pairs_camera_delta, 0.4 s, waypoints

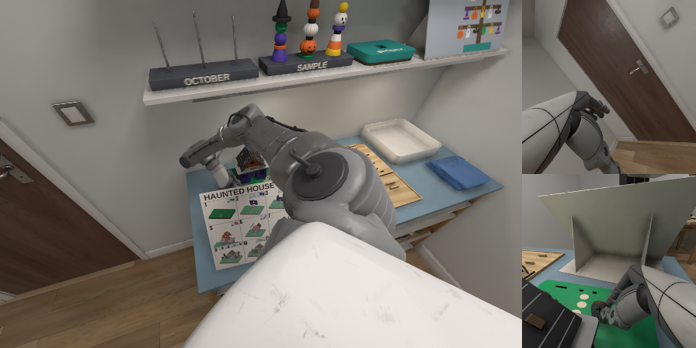R -92 58 910, 55 40 73, 27 74 -61, 0, tips 17 44 134, 18 59 135, 7 49 68, -11 46 60. L -584 458 296, -40 42 81, 75 66 2, 104, tips 9 10 133, 25 -112 135, 6 -113 135, -11 -113 131. Base. Head -58 47. Camera 1571, 0 -68 -73

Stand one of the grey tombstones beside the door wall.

R: position x=-2 y=-1 z=+5 rotation rx=-3.7 ry=+1.4 rz=-1.2 grip=+1 thumb thumb_x=+3 thumb_y=+29 thumb_z=-14 index index_x=+6 index_y=-29 index_z=-16 middle middle_x=+0 middle_y=+0 middle_z=+0 ring ring_x=+0 ring_y=-1 ring_z=+1 | L: position x=+0 y=+0 z=+0 rotation rx=+0.0 ry=-0.1 rz=+0.1 | base forward=+0 left=+0 turn_left=+0.0
